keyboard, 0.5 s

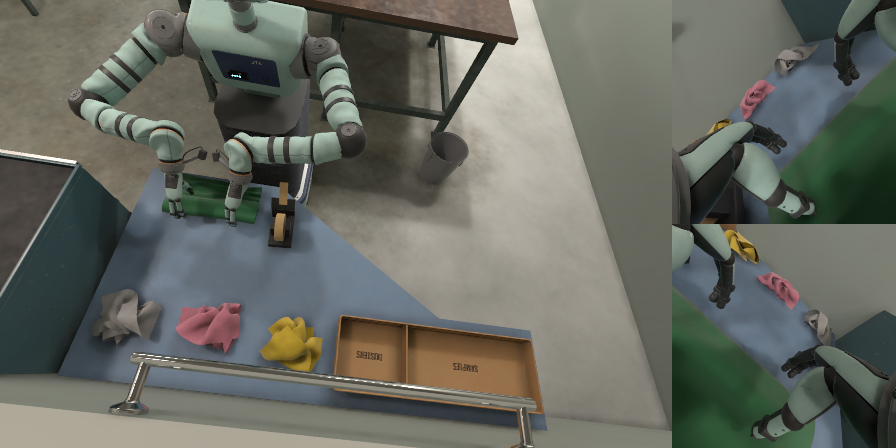R -357 843 451, 7 100 0, -11 0 -99, 70, tips 13 -2 105, 18 80 105, 3 80 106. L -211 842 434, -7 100 1, 12 0 99, 70, tips 12 2 104, 18 -80 105, 3 -80 105. Base. Camera 875, 10 90 43, 99 -11 0

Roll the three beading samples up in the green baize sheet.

R> f6 x1 L> f7 x1
